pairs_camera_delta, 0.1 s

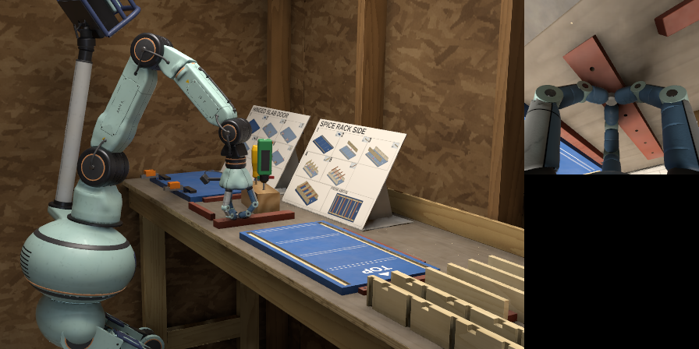R -74 126 2096, 1 98 19, 53 -16 83, 10, tips 0 -13 132, 11 7 132, -11 6 131. Base. Camera 548, 0 -98 -19

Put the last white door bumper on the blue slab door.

position x=-3 y=-20 z=+4 grip=-10 thumb thumb_x=+0 thumb_y=+3 thumb_z=-2 index index_x=-4 index_y=-3 index_z=-2 middle middle_x=+3 middle_y=-2 middle_z=-1 | base forward=+0 left=+0 turn_left=+0.0
